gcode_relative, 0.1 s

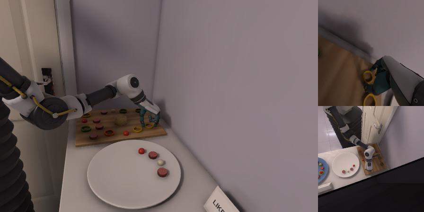R 570 -337 30, 0 0 -100, 67 -74 0, 26, tips 15 18 124, 15 74 126, 7 43 74, -10 40 66, -21 39 60. Base. Camera -52 -700 432, 82 43 -39, 50 -86 11

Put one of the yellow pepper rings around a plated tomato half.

G91 G1 X-0.3 Y0.0 Z-0.4 A0.0 B0.0 C0.0 S21.0
M100 (thumb) -0.5 -1.3 0.0
